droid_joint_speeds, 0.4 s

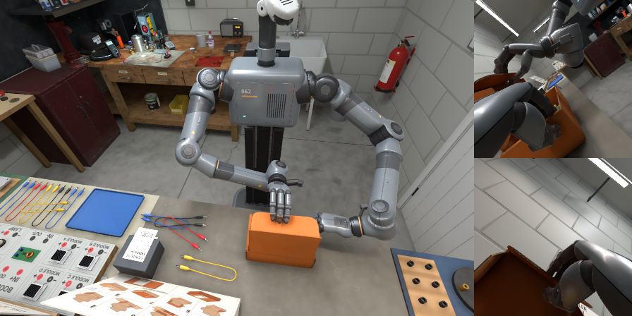R joints 58 23 -96 97 -47 -99 109, 531 85 204, 93 0 -37, 37 0 93, 19, tips 17 29 123, 25 65 125, 6 65 125, -14 64 121. L joints 19 60 -26 93 129 -73 -86, 475 203 63, -3 -50 -87, 5 87 -50, 4, tips 17 -37 121, 24 -58 125, 6 -58 125, -14 -59 121. Torso joints 722. Base. Camera 907 23 831, -70 -13 -70, -14 99 -4

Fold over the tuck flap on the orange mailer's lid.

[0.01, 0.07, 0.16, 0.31, 0.34, 0.01, -0.23, 0.60, -0.001, -0.019, 0.001, 0.002, 0.032, -0.001, 0.000, 0.027, 0.000, -0.003, 0.025, 0.000, 0.00, 0.00, 0.00, 0.01, 0.00, 0.01, 0.00, 0.95, -0.005, 0.070, 0.030, 0.005, -0.064, 0.030, 0.000, -0.036, 0.017, 0.000, -0.015, 0.004, 0.000, 0.000, 0.000, 0.000]
